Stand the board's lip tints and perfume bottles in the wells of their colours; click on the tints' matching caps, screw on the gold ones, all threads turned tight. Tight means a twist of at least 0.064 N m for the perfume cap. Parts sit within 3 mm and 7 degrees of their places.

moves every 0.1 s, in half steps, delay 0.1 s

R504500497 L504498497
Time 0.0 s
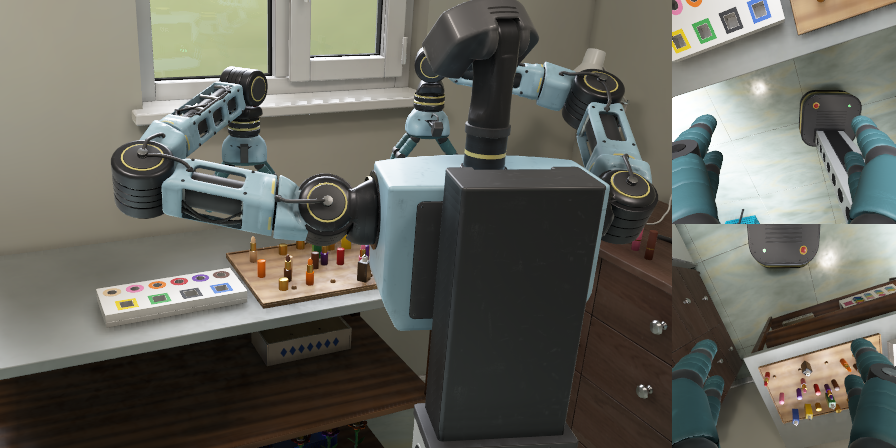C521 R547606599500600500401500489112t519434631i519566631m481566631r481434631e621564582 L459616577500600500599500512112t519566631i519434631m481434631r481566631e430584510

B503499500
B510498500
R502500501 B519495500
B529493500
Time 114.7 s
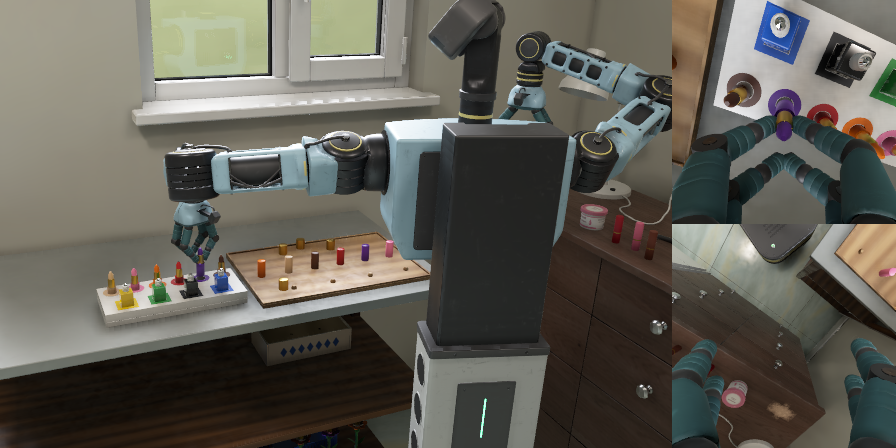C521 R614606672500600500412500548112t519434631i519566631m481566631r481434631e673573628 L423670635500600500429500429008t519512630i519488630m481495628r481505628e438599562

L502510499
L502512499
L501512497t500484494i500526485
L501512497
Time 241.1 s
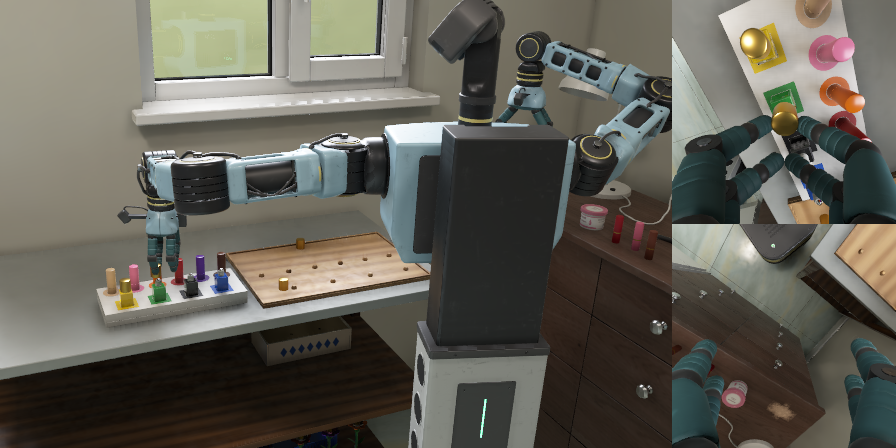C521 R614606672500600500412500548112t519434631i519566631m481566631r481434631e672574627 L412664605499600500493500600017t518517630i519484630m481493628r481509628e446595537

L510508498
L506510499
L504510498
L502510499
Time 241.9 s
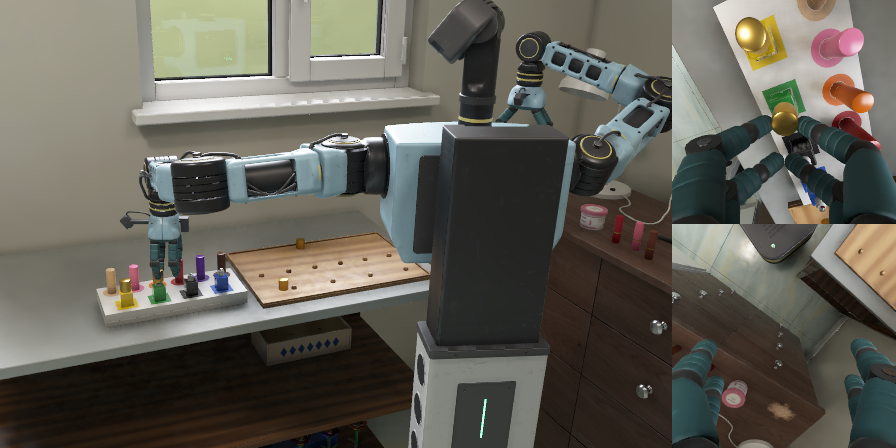C521 R614606672500600500412500548112t519434631i519566631m481566631r481434631e672574627 L413667605500600500493500600017t518517630i519484630m481493628r481509628e446595538

L502508499
hold
Li499511496m500501499r500499500
Lt500492498i499513495m500503498r500497499
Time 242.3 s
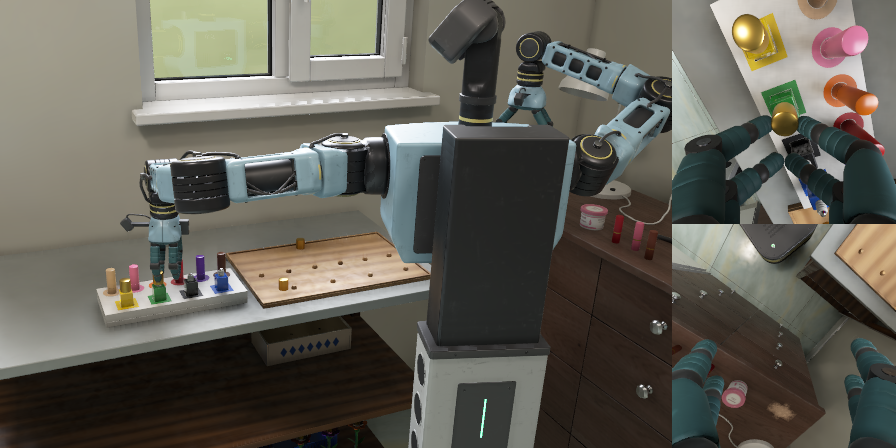C521 R614606672500600500412500548112t519434631i519566631m481566631r481434631e672574627 L414668605499600500493500600017t518517630i519484630m481494627r481508627e446595538

Lt500491497i499516494m500505497r500495498
L502500499t501489497i499518493m500507497r500492497
Lt501489496i499519492m500507496r500492496
hold
L501500497t500489496
Lm500507497
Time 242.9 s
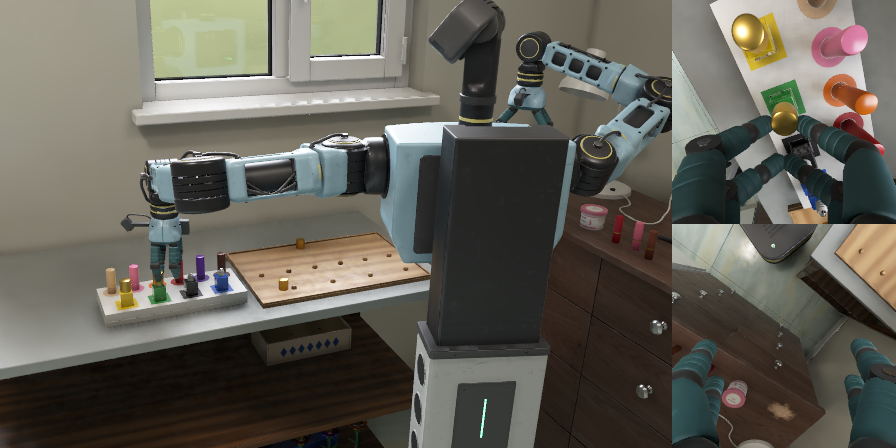C521 R614606672500600500412500548112t519434631i519566631m481566631r481434631e672574628 L414668605499600500493500600016t519517630i519484630m481494627r481506627e446595538

hold
Lt500492497i500515494m500505498r500495498
Lt500497499i500505498m500502499r500498499
L501502497t500501500i500499500m500499500r500501500
Lt500503500i500497500m500497500r500503500
L501500497500498500500t500505500i500495500m500495500r500505500
L497496499500492500500t500507500i500493500m500488502r500511502
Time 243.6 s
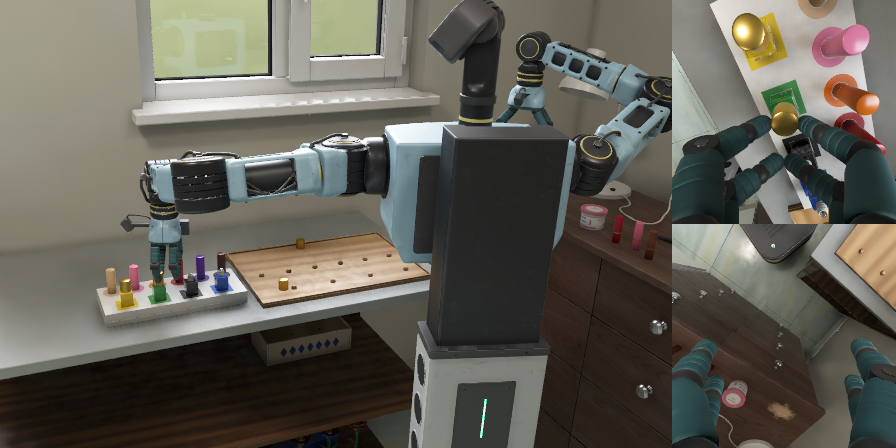C521 R614606672500600500412500548112t519434631i519566631m481566631r481434631e672574627 L414668605499600500493500600021t519519631i519482630m481492627r481508627e446595538

L496492502500486500500t500497501i500503501m500497504r500503504
L496492502500486500500t500489501i500510501m500498504r500502504
L498496501t500489500m500500502r500500502
Lt500499500i500501500m500500501r500500501
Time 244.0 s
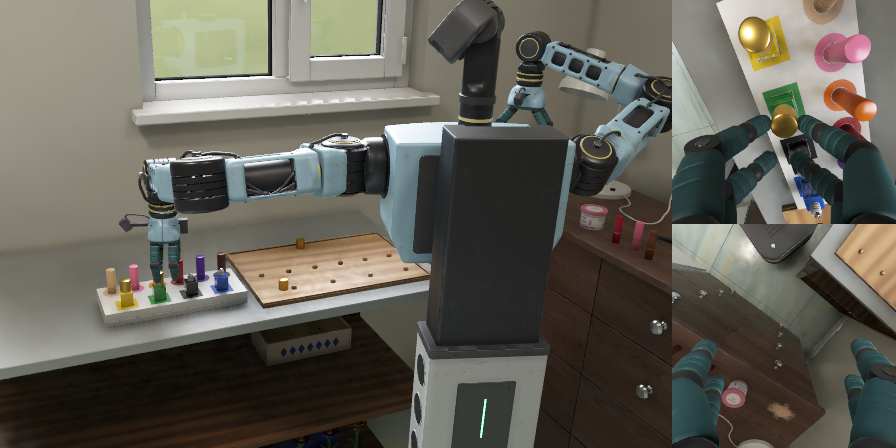C521 R614606672500600500412500548112t519434631i519566631m481566631r481434631e672574627 L413668605500600499487500599019t519517632i519482632m481486631r481514631e445595538

Lt500491495i500516492m500513494r500487494
Lt500481490i500530483m500527485r500473485
Lt500474486i500538476m500533477r500467477
Lm500526482r500474482
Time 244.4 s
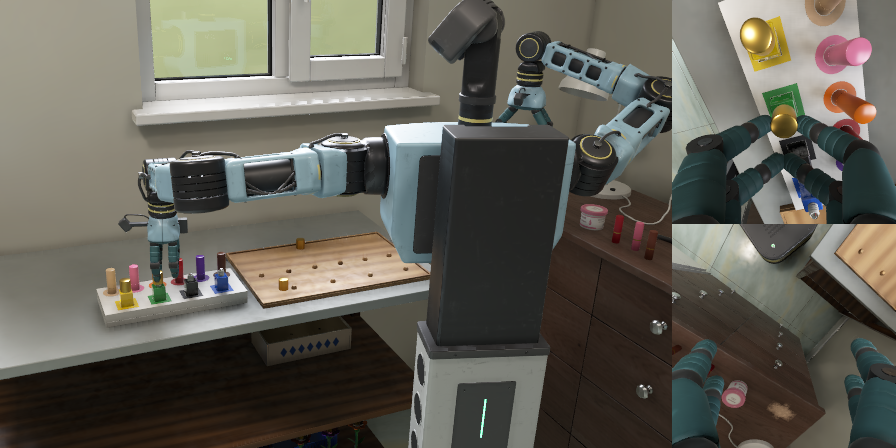C521 R614606672500600500412500548112t519434631i519566631m481566631r481434631e672574627 L413668605500600499486501599016t519516630i519484631m481495627r481505627e445595538

Lm500526482r500474482
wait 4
L504498498
hold
hold
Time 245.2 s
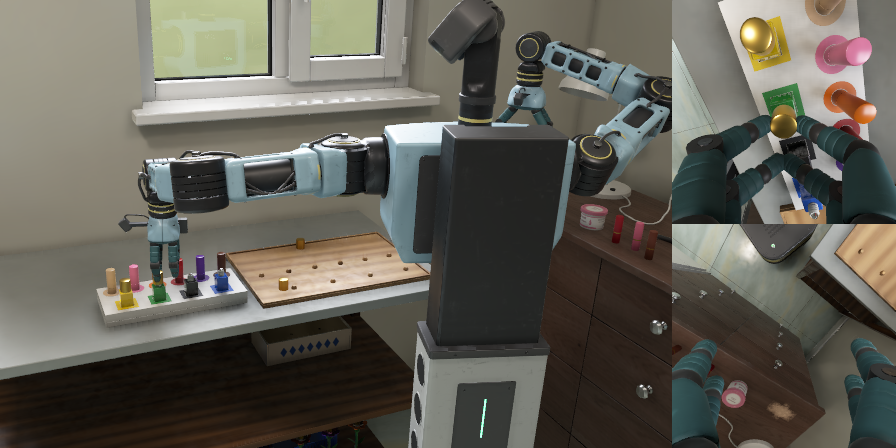C521 R614606672500600500412500548112t519434631i519566631m481566631r481434631e672574627 L413668605500600499486501599016t519516630i519484631m481495627r481505627e445595538

L502498499
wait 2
L502498490500548500500
L500500482500598500500
L498500477502636499500e508502483
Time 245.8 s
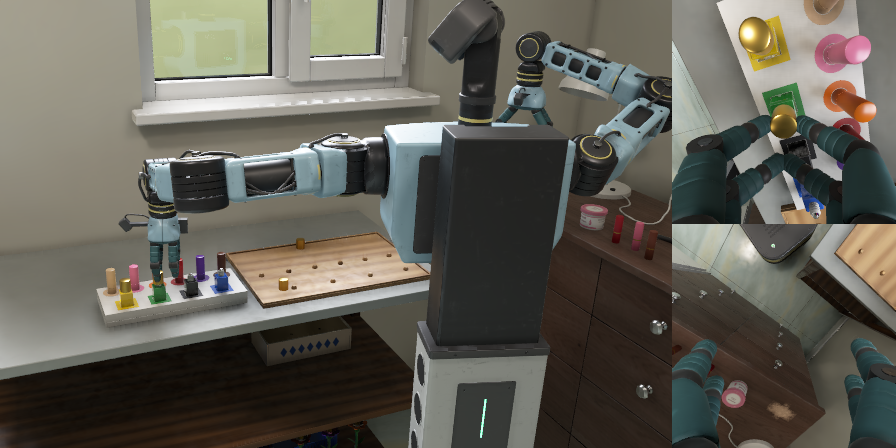C521 R614606672500600500412500548112t519434631i519566631m481566631r481434631e672574627 L413668605500600499491501600016t519516630i519484631m481495627r481505627e445595538

L493500477502650499500
L488500479500656500500i500538476
L483500482500658500500
L480500485500660500500e498502501
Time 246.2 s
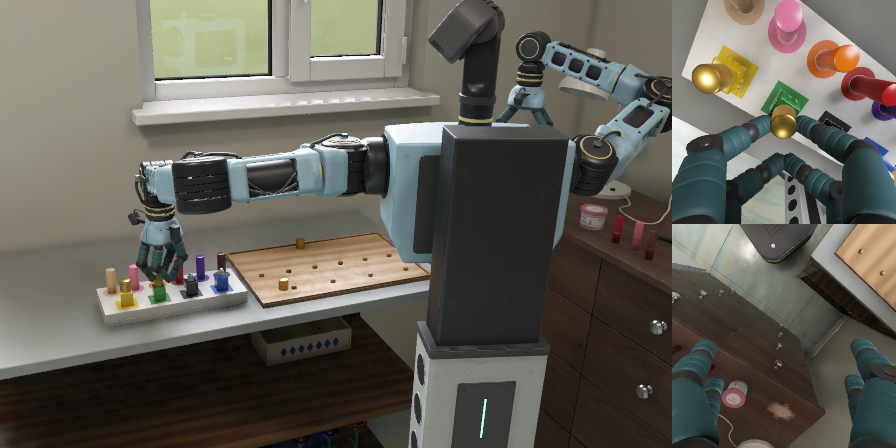C521 R614606672500600500412500548112t519434631i519566631m481566631r481434631e672574627 L412668602500600500564500577016t519516630i519484631m481495627r481505627e447595536

L478500490499660498500e496506506
L476500496500660500500
L477500502500658500500
L478500506500658500500
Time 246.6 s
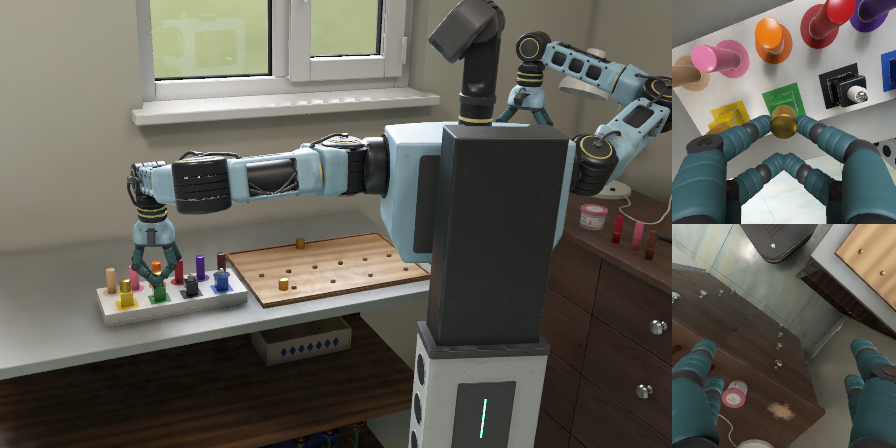C521 R614606672500600500412500548112t519434631i519566631m481566631r481434631e672574628 L408668600500600500600500500016t519516630i519484631m481495627r481505627e446595536

L481500511500658500500e489502518
L483500517500660500500e488506521
L487500519500660500500e489506523
L493500523500660500500e489504523
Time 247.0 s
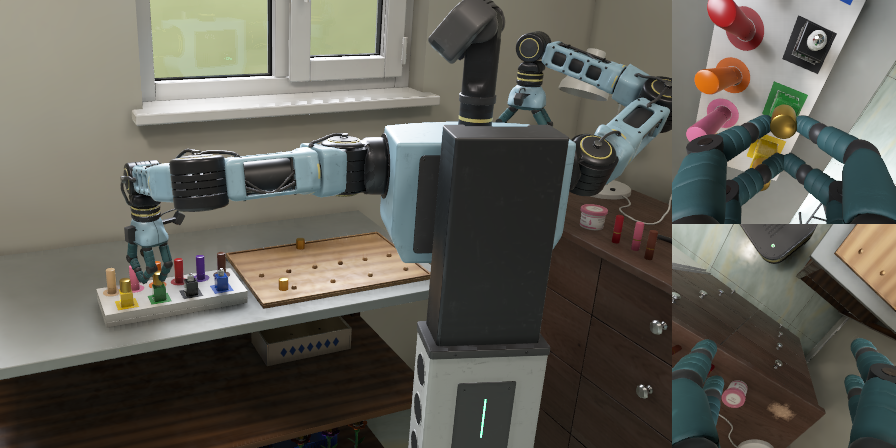C521 R614606672500600500412500548112t519434631i519566631m481566631r481434631e672574627 L405668602500600500564500423016t519516630i519484631m481495627r481505627e445595539

L498500523500658500500e490502522
L504500522500658500500e491502519
L508498523500658500500e494502516
L514500520500660500500e494502511
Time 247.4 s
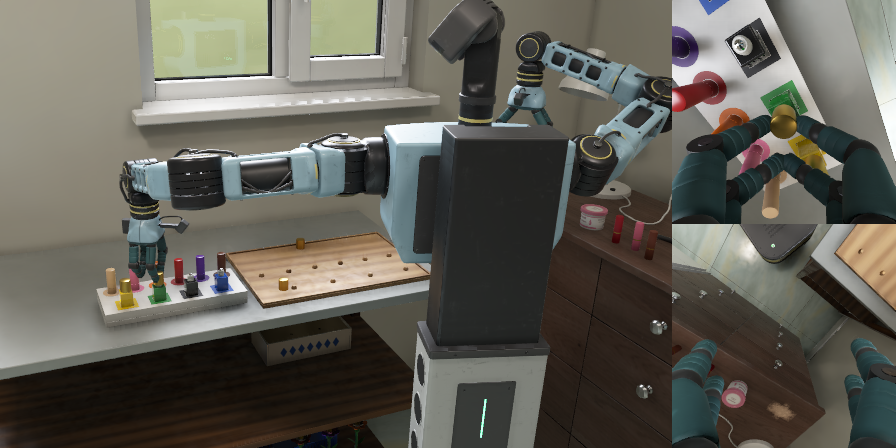C521 R614606672500600500412500548112t519434631i519566631m481566631r481434631e672574627 L404669606500600500481500402016t519516630i519484631m481495627r481505627e443595543

L519500518500660500500e497500508
L524500513500660500500e499500503
L526498508500658500500e501498497
L526498503500658500500e504498494
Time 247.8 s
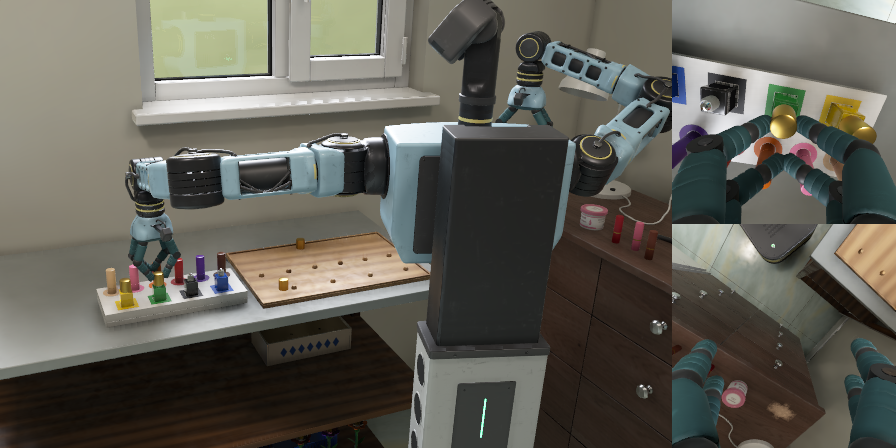C521 R614606672500600500412500548112t519434631i519566631m481566631r481434631e672574627 L406669609500600500407500462016t519516630i519484631m481495627r481505627e443596544

L527498496500658500500e506498489
L524500491500658500500e507498486
L523500487500654500500e508498483
L518498487500628500500
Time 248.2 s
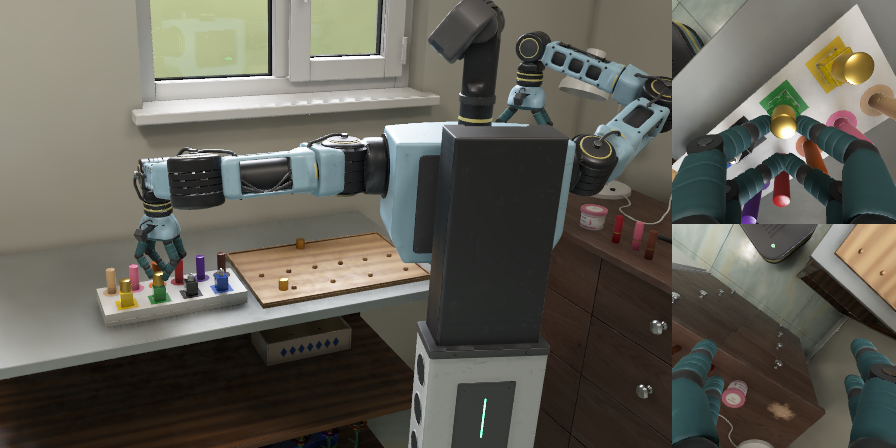C521 R614606672500600500412500548112t519434631i519566631m481566631r481434631e672574627 L410669609500600499407500537016t519516630i519484631m481495627r481505627e443595543

L512498488500594500500
L507498492502556499500
hold
hold
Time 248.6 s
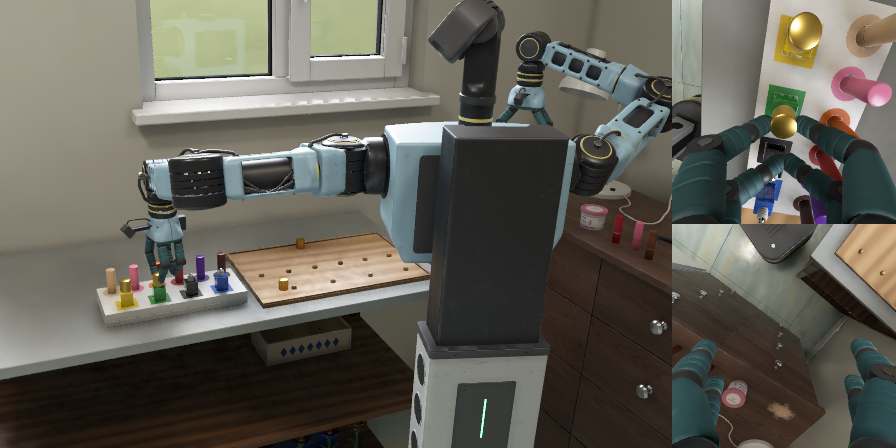C521 R614606672500600500412500548112t519434631i519566631m481566631r481434631e672574627 L412669607500600499444500583016t519516630i519484631m481495627r481505627e444595541

Lt500476488i500538475
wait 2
L502500499t500482492i500530483m500520487r500480487
Lt500494498i500511496m500507497r500493497
Lt500501500i500499500m500499500r500501500
L500498500500492500500t500503500i500497500m500497500r500503500
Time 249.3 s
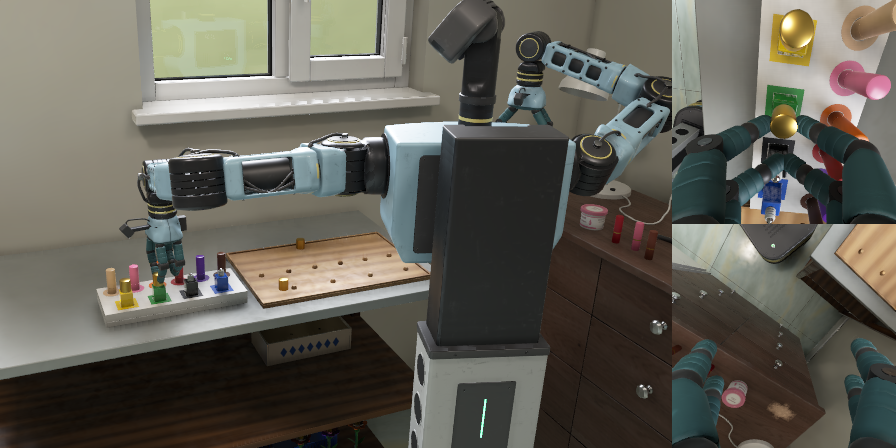C521 R614606672500600500412500548112t519434631i519566631m481566631r481434631e672574627 L412669607500600500448500585017t519516630i519483631m481495627r481505627e444595540

L495496504500454500500t500505500i500495500m500495500r500505500
L491494509500408500500t500508500i500493500m500488502r500512502
L485494511500374500500t500505501m500487503r500513503e492504515
L483496510500358500500i500498500m500488503r500512503e491506518
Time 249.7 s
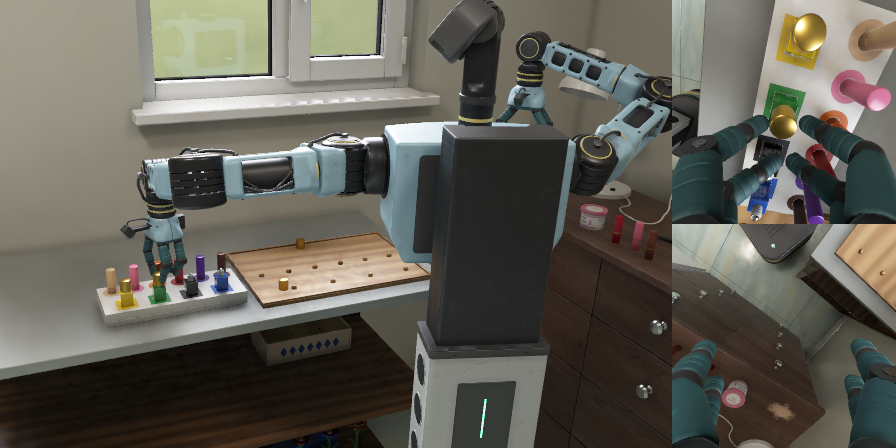C521 R614606672500600500412500548112t519434631i519566631m481566631r481434631e672574627 L411668608500600500425500566030t519523631i519477631m481487629r481514629e444595542

L480496505500352500500e493506514
L478498501499350503500e494504511
L479498497499350503500m500497501e495502509
L479498492501350502500m500498500r500502500e498502505
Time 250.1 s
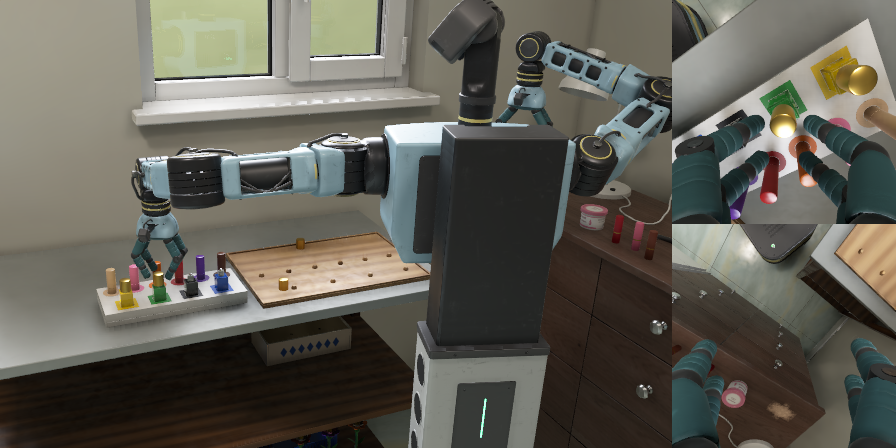C521 R614606672500600500412500548112t519434631i519566631m481566631r481434631e672574627 L408668609500600500400500491032t519524631i519476631m481478631r481522631e443595544

L481498487500348500500
L483498482500348500500
L487498477500348500500
L491498476501348502500e505500487
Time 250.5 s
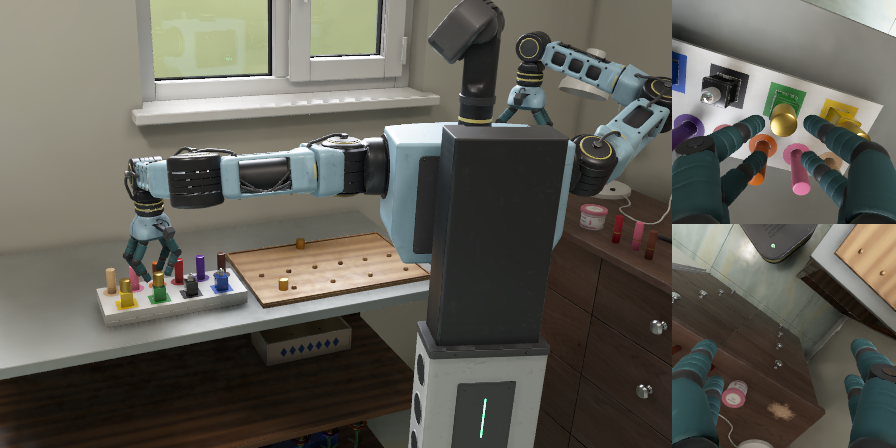C521 R614606672500600500412500548112t519434631i519566631m481566631r481434631e672574627 L405668608500600500432500427032t519524631i519476631m481476631r481524631e443595544

L497498475501348502500e507502481
L502498475501350502500e507504481
L508498474500350500500e509500481
L511498477500348500500e510500480
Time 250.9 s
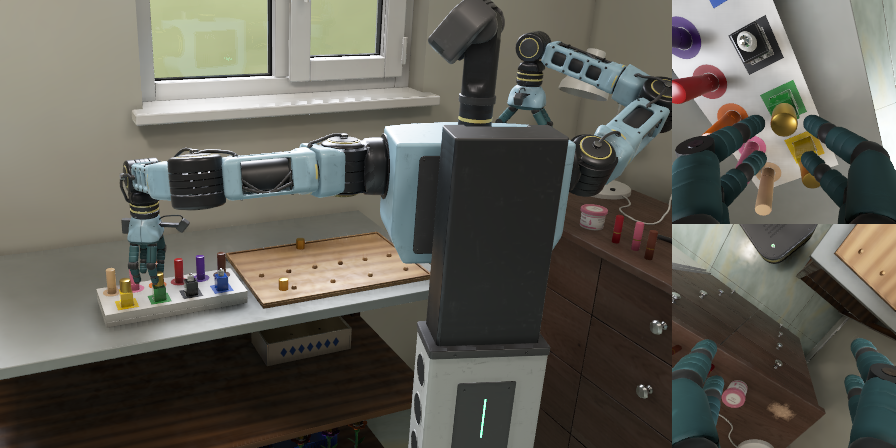C521 R614606672500600500412500548112t519434631i519566631m481566631r481434631e672574627 L403668604500600500510500400032t519524631i519476631m481476631r481524631e444595541

L517498479500348500500e511498482
L520498482500348500500e510498480
L523498487500348500500e509498482
L524498491501348502500e508500485
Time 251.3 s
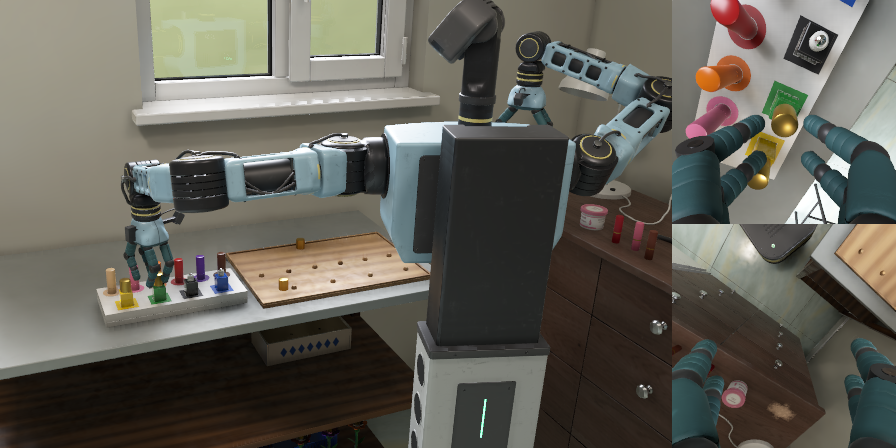C521 R614606672500600500412500548112t519434631i519566631m481566631r481434631e672574627 L406668601500600500586500449032t519524631i519476631m481476631r481524631e446595538

L524498495501348502500
L527498501500350500500
L525498506500350500500
L523498511500348500500e499504498
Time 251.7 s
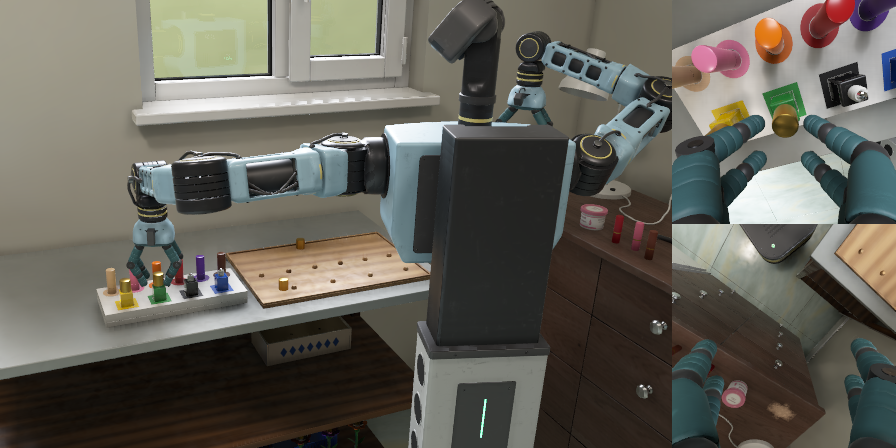C521 R614606672500600500412500548112t519434631i519566631m481566631r481434631e672574628 L409668600500600500598501520032t519524631i519476631m481476631r481524631e447595536

L520500515501348502500
L515500517501348502500
L511498519501348502500
L508498521500356500500t500493500i500506500m500506500r500494500e489504514
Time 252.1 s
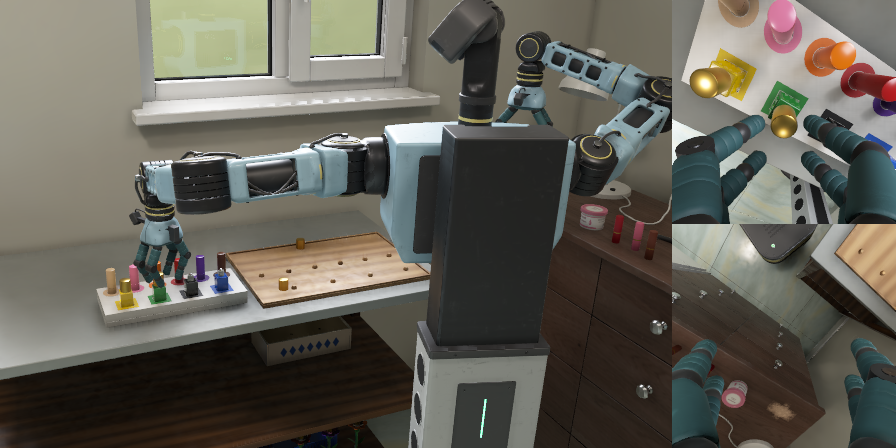C521 R614606672500600500412500548112t519434631i519566631m481566631r481434631e672574627 L412668602500600499550501586032t519524631i519476631m481476631r481524631e446595537

L505500515500396500500t500487500i500512500m500512500r500488500
L502500510500440500500i500512500m500512500
L501500502t500493497i500510497m500509497r500491497
Lt500486492i500524488m500519490r500481490
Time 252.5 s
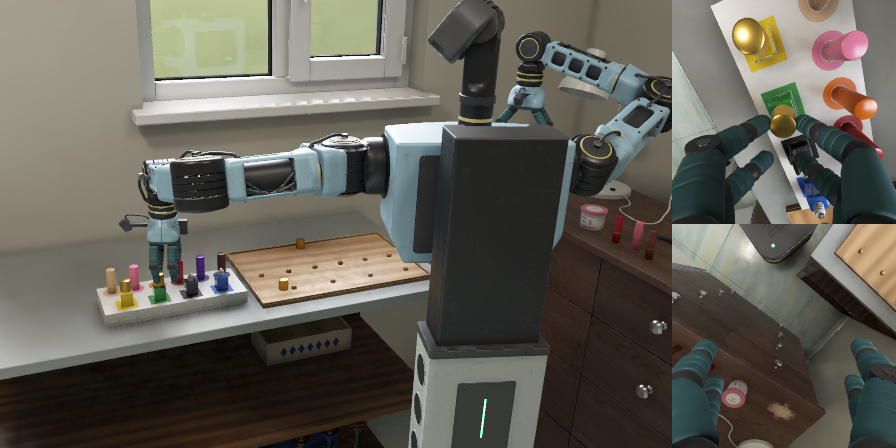C521 R614606672500600500412500548112t519434631i519566631m481566631r481434631e672574627 L413668606500600499487501599019t519516632i519481632m481486631r481514631e445595539

Lt500477487i500536478m500528482r500471482
Lt500476487i500537477m500526483r500474483
Lt500475487i500538477m500523485r500477485
Lt500477489i500535479m500521487r500480487
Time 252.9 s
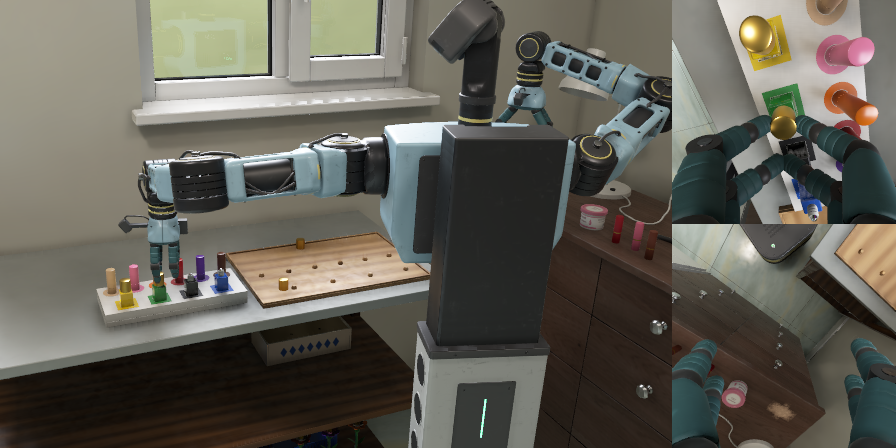C521 R614606672500600500412500548112t519434631i519566631m481566631r481434631e672574627 L413669605500600499485501599016t519515630i519483631m481495626r481505626e445595539

L503498496500508500500t500483493i500527486m500513493r500487493
L502500490502550499500t500489496i500519492m500505498r500495498
L500502482502596499500
L498502477502632499500e507500486
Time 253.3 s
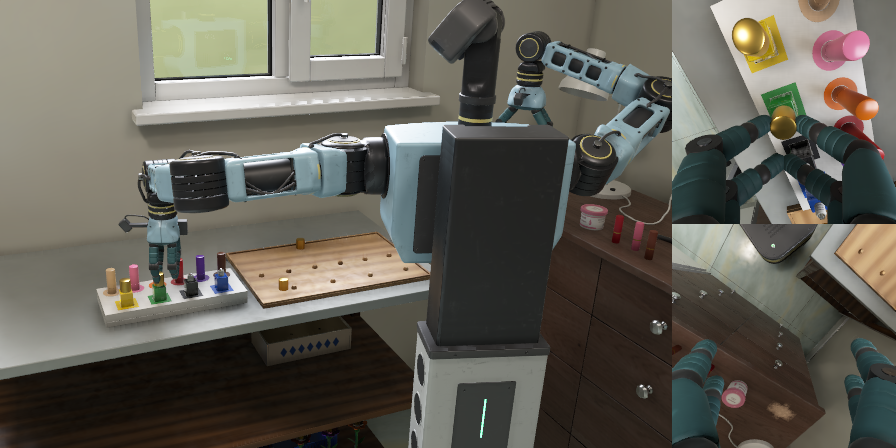C521 R614606672500600500412500548112t519434631i519566631m481566631r481434631e672574627 L413669604500600500507500600017t519516630i519483631m481494627r481506627e446595538

L493502477500648500500t499485494i500523489m500510495r500490495e507500488
L488502479500656500500t499483493i500527487m500514493r500487493e505502491
L483502482500658500500t500480492i500531484m500517491r500483491e503500496
L480502485500658500500t500478490i500534481m500520488r500480488
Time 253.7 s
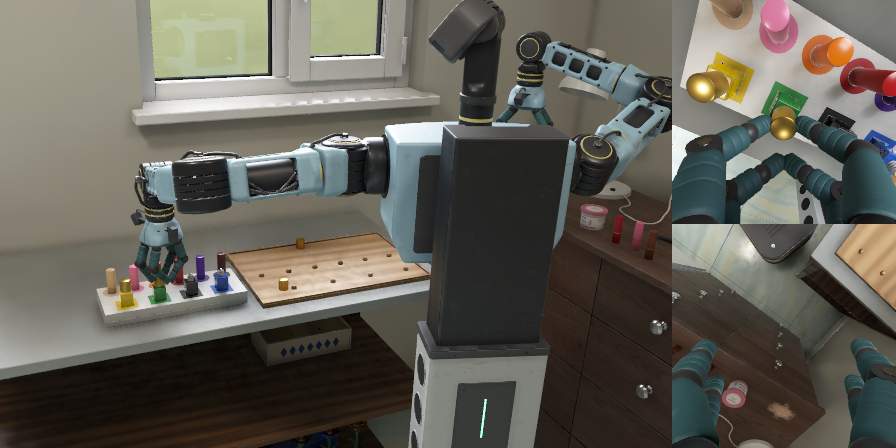C521 R614606672500600500412500548112t519434631i519566631m481566631r481434631e672574627 L411669601500600500579500562016t519516630i519483631m481495627r481506627e447595536

L477502489500658500500t500476488i500536478m500522485r500477485
L475502494500658500500t500475487i500538476m500524484r500476484e493502510
L475502498500660500500e493504512
L476502505499660498500e491506518
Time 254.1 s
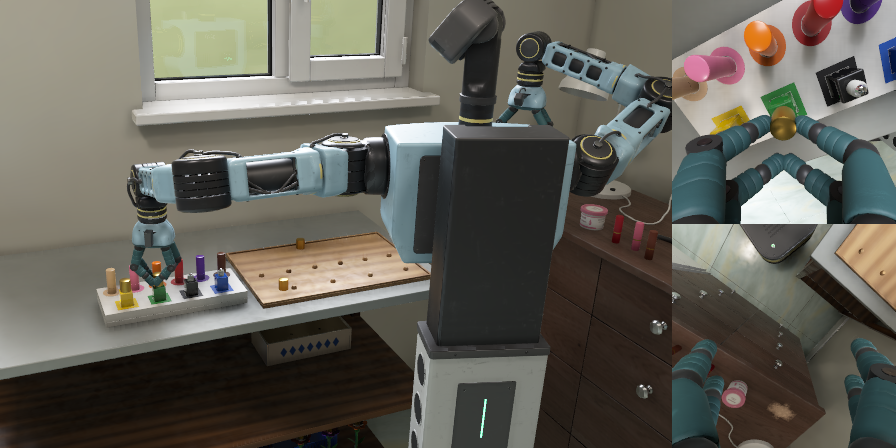C521 R614606672500600500412500548112t519434631i519566631m481566631r481434631e672574627 L408669600500600500599500490016t519515630i519483631m481495627r481505627e446594537

L478500510498660501500e488504521
L483502517498658501500e487504524
L487502519500658500500e487502524
L490502522500658500500e487502524
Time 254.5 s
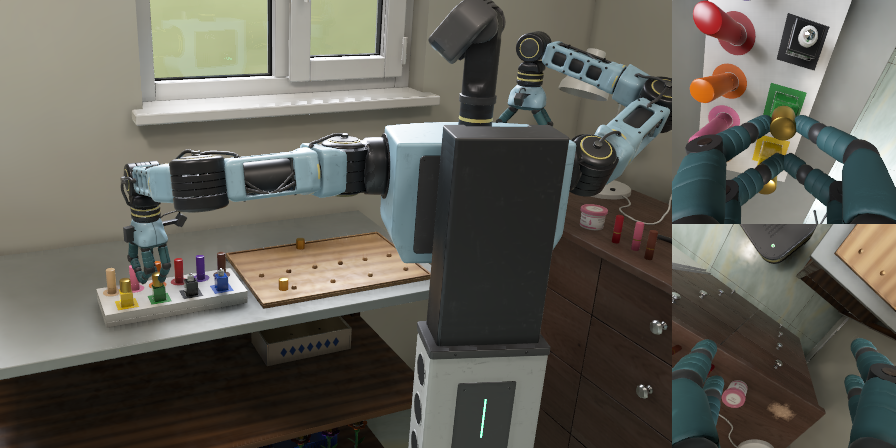C521 R614606672500600500412500548112t519434631i519566631m481566631r481434631e672574627 L404669602500600500555500417016t519515630i519483631m481495627r481505627e445595539

L496502524500660500500e489502523
L503502525500660500500e490502520
L508502523500660500500e492502517
L512502521500658500500e493502514
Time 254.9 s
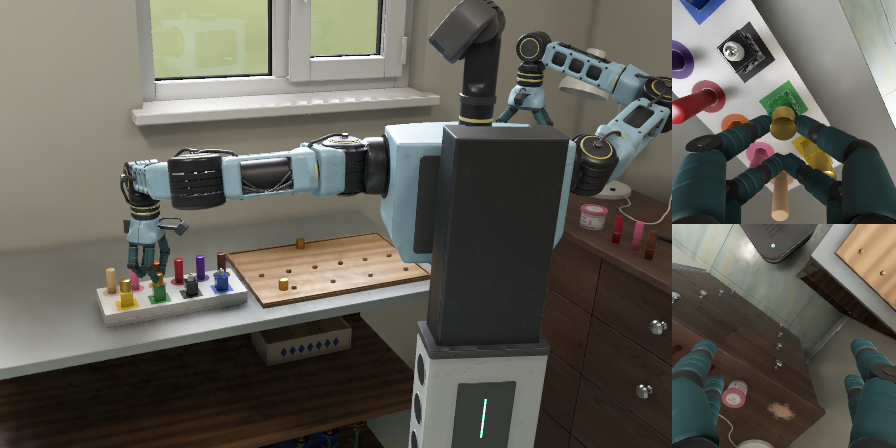C521 R614606672500600500412500548112t519434631i519566631m481566631r481434631e672574627 L404669606500600500471500404016t519515630i519483631m481495627r481505627e443595543

L517502518500658500500e495500509
L520502515500658500500e498500505
L525502510500660500500
L526502503500660500500
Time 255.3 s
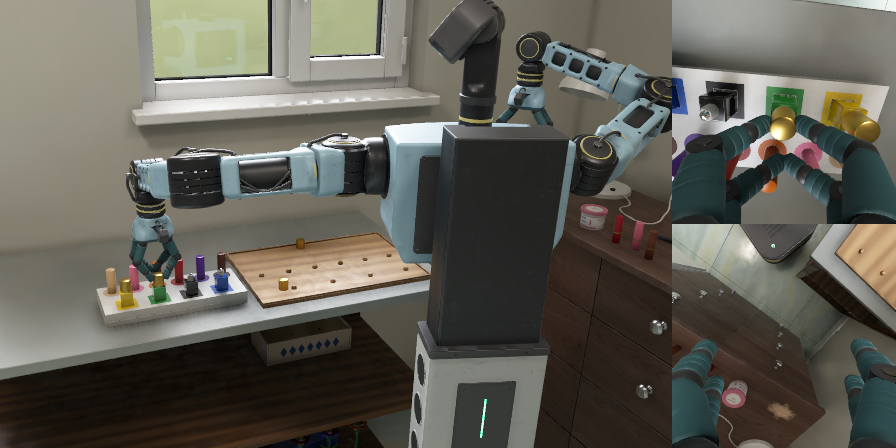C521 R614606672500600500412500548112t519434631i519566631m481566631r481434631e672574627 L406669609500600500408500461016t519515630i519483631m481495627r481505627e443596544

L528502498500660500500
L525502493500658500500e505500482
L524500489502654499500e509502481
L518500487502628499500
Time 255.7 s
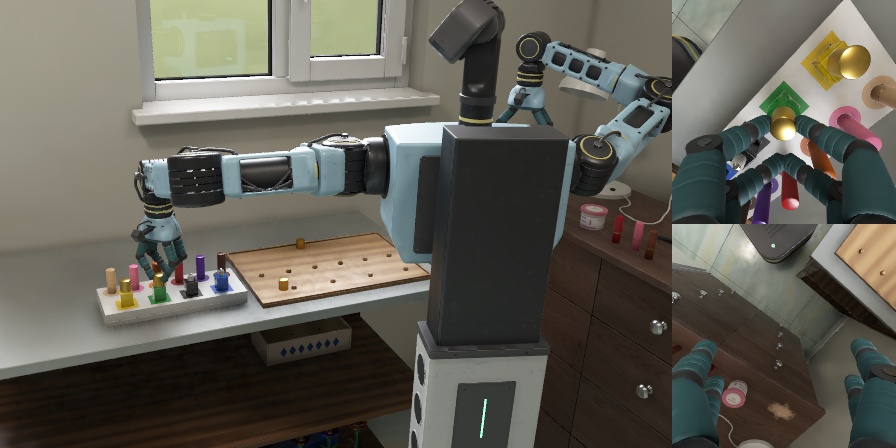C521 R614606672500600500412500548112t519434631i519566631m481566631r481434631e672574628 L411669608500600499417500555016t519515630i519483631m481495627r481505627e443595542

L513500490502596499500
L507500492500558500500
hold
Lt499476488i500538475
